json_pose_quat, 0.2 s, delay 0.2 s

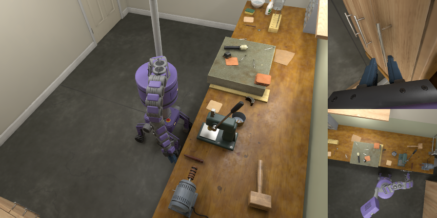R 361 -499 603, 51 -31 -80, 85 2 53, 26. Base. Camera 711 -1135 2198, -31 52 -79, 90 43 -7
{"arm": {"position": [0.361, -0.499, 0.603], "rotation": [0.303, 0.693, 0.648, 0.087], "gripper": 0.026}, "base": [0.000, 0.000, 0.000]}

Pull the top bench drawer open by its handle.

{"arm": {"position": [0.377, -0.506, 0.584], "rotation": [0.305, 0.693, 0.648, 0.086]}}
